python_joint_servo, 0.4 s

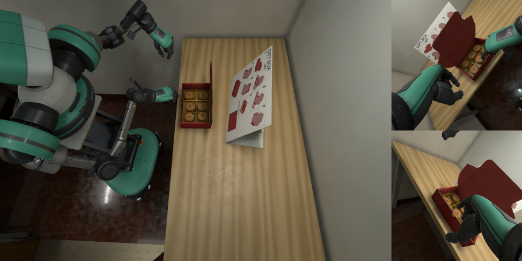R joints 41 0 -63 107 6 -78 33, 408 193 889, 17 12 -98, 76 62 21, 49, tips 15 3 124, 15 90 126, 7 44 74, -10 41 66, -21 39 59. L joints 0 52 37 136 69 -102 7, 366 358 1017, -5 5 -100, -97 23 6, 4, tips 16 -33 124, 16 -61 126, 7 -44 75, -10 -40 66, -22 -39 59. Torso joints 242. Base. Camera 658 -323 1758, -10 39 -92, 98 17 -3
right.servo_j([0.716, 0.004, -1.103, 1.859, 0.105, -1.356, 0.576])
right.gripper.move(0.049)
right.move_thumb(0.015, 0.003, 0.124)
right.move_index(0.015, 0.090, 0.126)
right.move_middle(0.007, 0.044, 0.074)
right.move_ring(-0.010, 0.041, 0.066)
right.move_little(-0.021, 0.039, 0.059)
left.servo_j([0.006, 0.916, 0.651, 2.365, 1.209, -1.776, 0.129])
left.gripper.move(0.004)
left.move_thumb(0.016, -0.033, 0.124)
left.move_index(0.016, -0.061, 0.126)
left.move_middle(0.007, -0.044, 0.075)
left.move_ring(-0.010, -0.040, 0.066)
left.move_little(-0.022, -0.039, 0.059)
torso.move(0.242)
base.move(0.000, 0.000, 0.000)

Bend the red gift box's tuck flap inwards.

right.move_index(0.015, 0.091, 0.126)
left.gripper.move(0.033)
left.move_thumb(0.063, -0.097, 0.079)
left.move_index(0.024, -0.139, 0.102)
left.move_middle(0.000, -0.151, 0.104)
left.move_ring(-0.017, -0.134, 0.108)
left.move_little(-0.040, -0.102, 0.100)
